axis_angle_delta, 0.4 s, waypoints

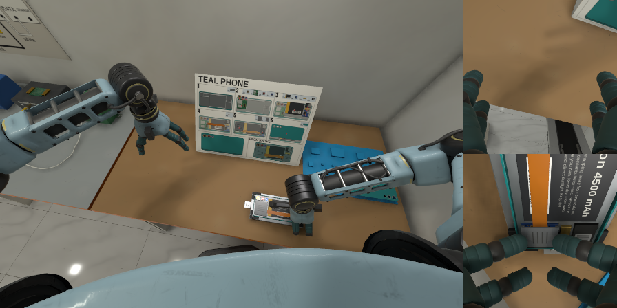R 232 -258 20, -10 -30 -95, 96 -28 -2, 20, tips 19 -18 110, 19 18 109, -19 15 108, -19 -15 108. L 462 160 189, 0 0 -100, 0 -100 0, 112, tips 19 66 131, 19 -66 131, -19 -66 131, -19 66 131. Base. Camera 121 -8 665, 51 -6 -86, -11 -99 0

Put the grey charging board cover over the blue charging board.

right position: 0.0 0.0 -0.1; rotation: -0.50 0.86 0.11 0.5; gripper: 2.5; thumb: 0.0 -0.4 0.0; index: 0.0 0.4 0.0; middle: 0.0 0.4 0.0; ring: 0.0 -0.4 0.0
base: 0.0 0.0 0.0
